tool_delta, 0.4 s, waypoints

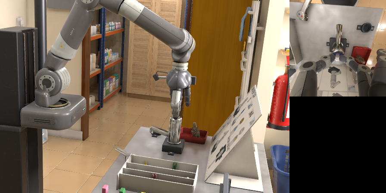R 153 448 1397, 1 100 -1, 22 0 97, 10, tips 0 -20 173, 30 118 163, 0 13 174, -30 119 162. Camera 604, 2 27 96, 100 -6 0

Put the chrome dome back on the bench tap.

R500500498500501500515t500490502i500503498m500513504r500502498
